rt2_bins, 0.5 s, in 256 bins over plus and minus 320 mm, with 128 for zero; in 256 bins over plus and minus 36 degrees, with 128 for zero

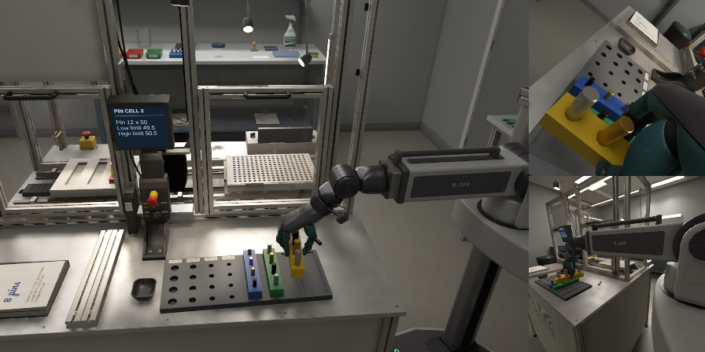R 637 -121 995, 0 3 -100, 95 -31 0, 29, tips 16 26 122, 21 70 123, 4 70 123, -13 70 119, -27 65 108. Base. Camera 1042 682 1718, -32 -81 -49, -94 35 2

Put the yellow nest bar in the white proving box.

0 125 136 158 128 128 83 218 128 129 128 128 128 128 128 128 128 128 128 128 128 128 128 128 128 128
